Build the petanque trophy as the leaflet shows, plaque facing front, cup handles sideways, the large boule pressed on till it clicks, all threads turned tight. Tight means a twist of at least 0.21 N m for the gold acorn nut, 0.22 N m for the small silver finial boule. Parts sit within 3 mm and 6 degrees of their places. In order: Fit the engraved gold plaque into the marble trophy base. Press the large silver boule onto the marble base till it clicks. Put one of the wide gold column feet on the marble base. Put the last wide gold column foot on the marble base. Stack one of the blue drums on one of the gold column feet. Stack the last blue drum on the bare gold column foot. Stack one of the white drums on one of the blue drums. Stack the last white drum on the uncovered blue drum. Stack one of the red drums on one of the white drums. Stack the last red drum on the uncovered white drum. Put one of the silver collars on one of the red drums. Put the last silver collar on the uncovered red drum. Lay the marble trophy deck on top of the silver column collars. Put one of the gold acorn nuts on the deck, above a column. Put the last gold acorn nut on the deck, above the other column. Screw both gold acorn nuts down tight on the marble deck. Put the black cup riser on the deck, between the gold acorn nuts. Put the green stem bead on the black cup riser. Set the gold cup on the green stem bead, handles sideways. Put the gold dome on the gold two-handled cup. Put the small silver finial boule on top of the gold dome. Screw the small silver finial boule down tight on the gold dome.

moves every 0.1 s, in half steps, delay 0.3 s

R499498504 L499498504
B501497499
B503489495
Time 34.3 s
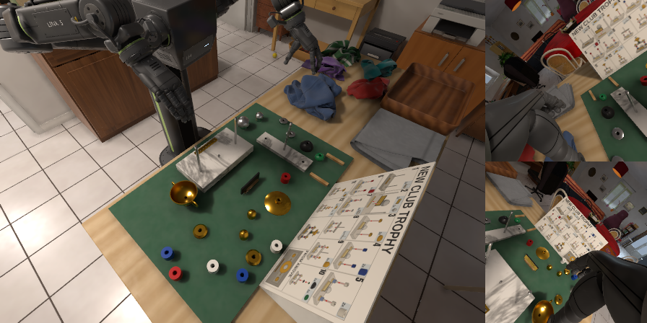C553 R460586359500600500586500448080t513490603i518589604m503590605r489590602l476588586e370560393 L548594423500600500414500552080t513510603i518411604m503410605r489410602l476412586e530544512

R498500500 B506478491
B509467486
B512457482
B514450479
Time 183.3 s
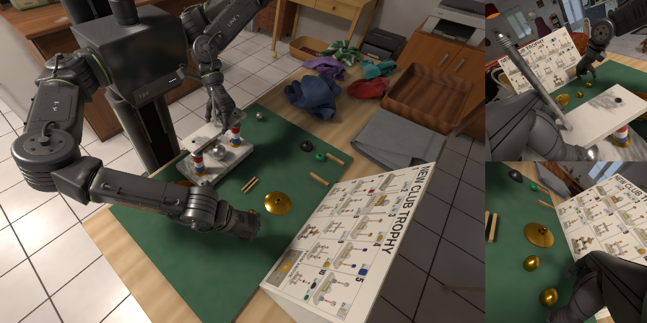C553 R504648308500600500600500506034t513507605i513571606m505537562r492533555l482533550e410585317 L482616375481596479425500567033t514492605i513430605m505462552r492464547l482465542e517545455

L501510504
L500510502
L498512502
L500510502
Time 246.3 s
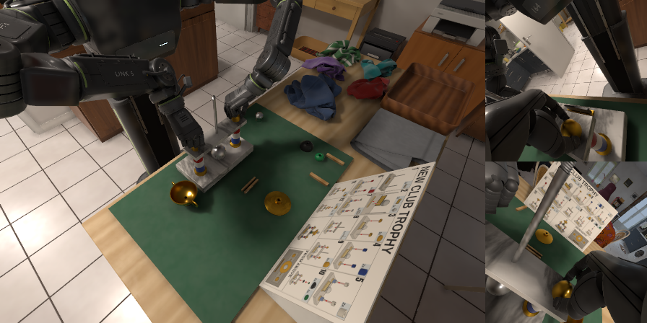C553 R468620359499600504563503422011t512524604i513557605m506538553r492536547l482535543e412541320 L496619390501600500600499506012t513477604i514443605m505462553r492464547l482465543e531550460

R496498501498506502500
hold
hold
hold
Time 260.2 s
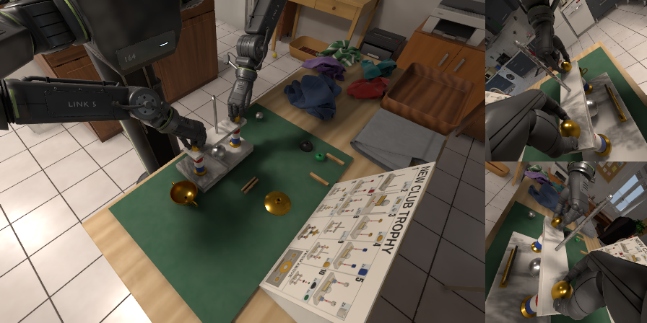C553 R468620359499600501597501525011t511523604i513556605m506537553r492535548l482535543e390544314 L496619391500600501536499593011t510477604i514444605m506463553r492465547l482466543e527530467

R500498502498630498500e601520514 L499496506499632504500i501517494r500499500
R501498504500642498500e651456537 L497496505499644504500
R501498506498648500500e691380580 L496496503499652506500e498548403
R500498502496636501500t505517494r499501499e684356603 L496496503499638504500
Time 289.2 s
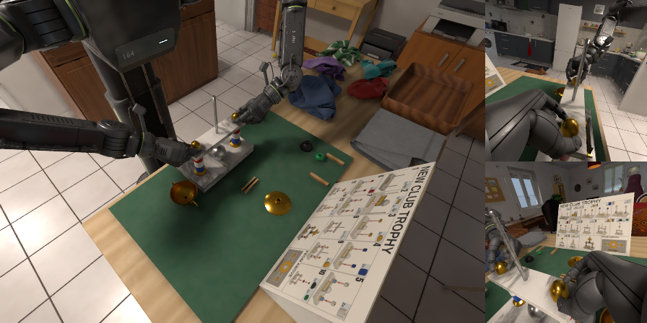C553 R467620357541564565585501447011t508525602i513561605m505537553r491536547l481535542e376548314 L497620391426565518523500597016t515480604i513440605m505463553r492464547l482465543e531546461

Rt500501501m500500504 Lt499500500m500500504r500501504l501500501
Rm500500503 Lm500500503l501500501
Rr500500502l500500502 Ll500500502
Lm500500501r500500501
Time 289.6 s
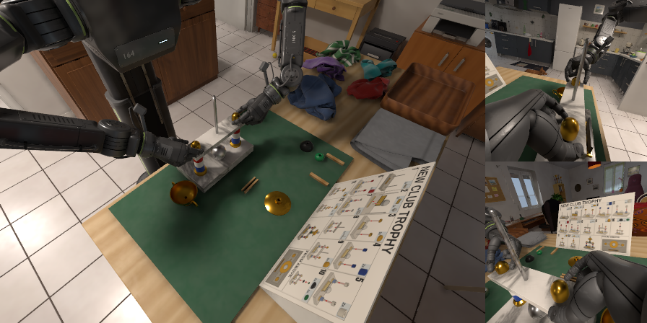C553 R467620357541564565585501447028t513511604i513566605m505537560r491534553l482533548e377548314 L497620391426565518523500597027t513488604i513433605m505463560r492465552l482467547e531546461

hold
Ll500500501
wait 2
R505500505500486498500 L502496502500486500500t500499500i500501500
R511502508498472498500t501507499i501494499r500500499 L507492503500472502500t500493500i500507499
R513502508498460498500t500502500i500498500r501500500 L507492505500460502500t500498500i500501500
R509500505498456498500t501507499i501493499r500500499 L503494508500454500500
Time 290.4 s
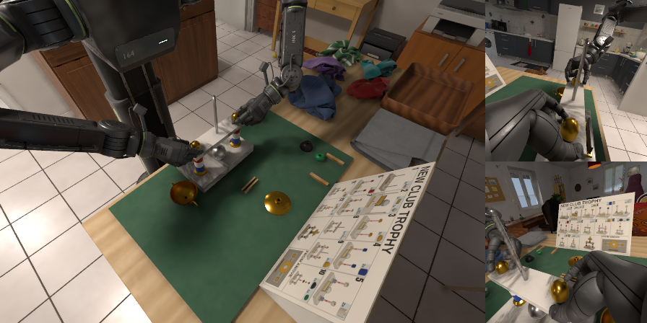C553 R467620357540564565585501447026t512513605i513566605m505537562r491534556l482533550e377548314 L497620391426565518523500597026t513487604i513434605m505463562r492466555l482467550e531546461

R504500499498454500500t500498501i500502501r500500501 L501498508500452500500
R501500496498454500500t500498500r500500501 L499498506500452500500
R501498496500454500500r500500501 L497498507500452500500
R504498497500454500500t499498500 L497498507500452500500
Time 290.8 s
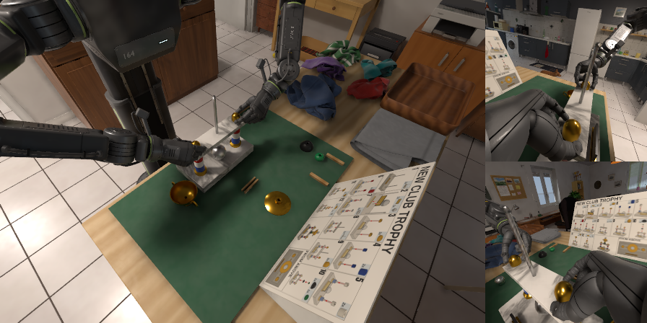C553 R469620359527564572594500465018t513518604i513560604m505537562r492534555l482533550e375553314 L498619391423564502503500600022t513485604i513436605m505463562r492466555l482467550e531546468

R504498499500454498500r500500499 L497500507500452500500
R504498501500454498500 L497500507500452500500
R504496501502454498500 L495500507500452500500
R504496501502452500500 L495500507500452500500
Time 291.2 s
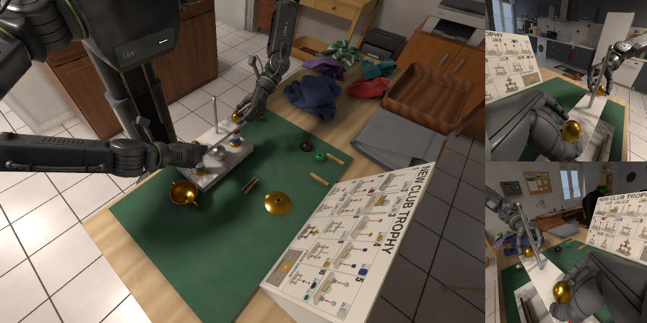C553 R468620358508565576599500490023t513515604i513564606m505537562r492534556l482533550e374564315 L498619391425564483477500597023t513485604i513436605m505463562r492466555l482467550e531547478

R505498503500452500500e563512499 L495498507500452500500
R505498503500456500500 L495498507500454500500
R502498502500468500500 L497498507500464500500
R500498502
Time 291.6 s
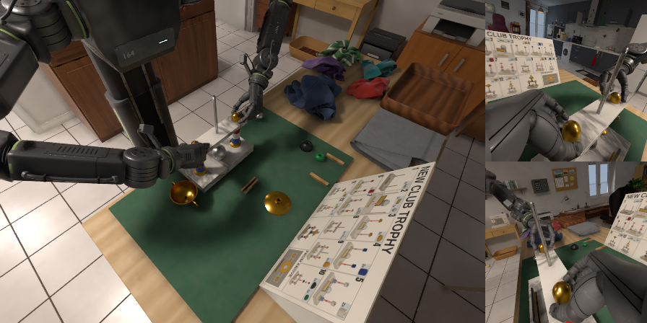C553 R469620358489564576599500515023t512515605i513564606m505537562r492534555l482533550e380568315 L498620391432564464453500588023t513485604i513436605m505463562r492466555l482467550e529553488

hold
hold
hold
hold
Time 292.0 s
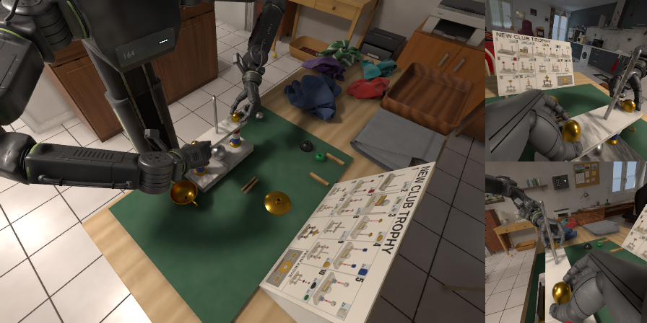C553 R469620358477564573595500531023t512515605i513564606m505537562r492534555l482533550e387569315 L498620391440564453438500579023t513485604i513436605m505463562r492466555l482467550e527561496

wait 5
R498498500t500505500i499495500 L498500498t500496500i500505500
R500498498
Rt500505500i500494500 L496500499i500505500
Rt500505500i500494500 Lt500497500i500505500
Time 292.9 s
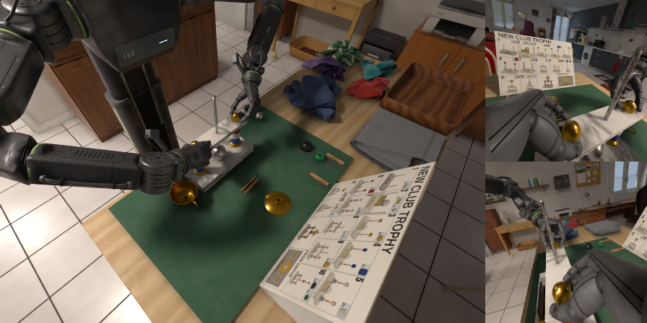C553 R469620358476564573595500531023t512515605i513564606m505537562r492534555l482533550e388569315 L498620391440564452438500578023t513485604i513436605m505463562r492466555l482467550e526562496

Rt500499500i500494500 Lt500501500i500505500
Rt500499500i500494500 L498498500i500506500
Rt500509498i501492498 Li500504500
Rt502523493i504480492m500500498r500500498l500500498 Lt501484497i502516495m500500499r500500499l500500499
